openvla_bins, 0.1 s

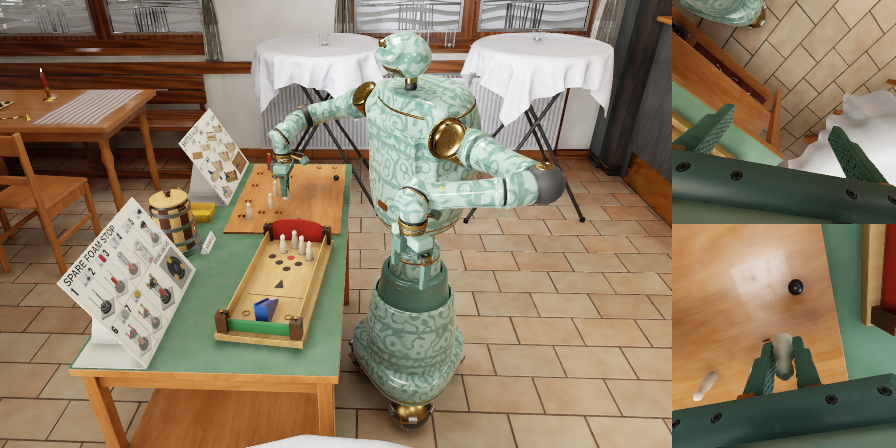R -182 -117 1818, 1 86 51, -15 50 -85, 21. L 184 119 1260, 2 86 51, 46 44 -77, 110. Base. Camera 942, -2 -86 -51

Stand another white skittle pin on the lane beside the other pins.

126 134 111 128 128 128 0 128 128 128 128 128 128 255 128 128 128
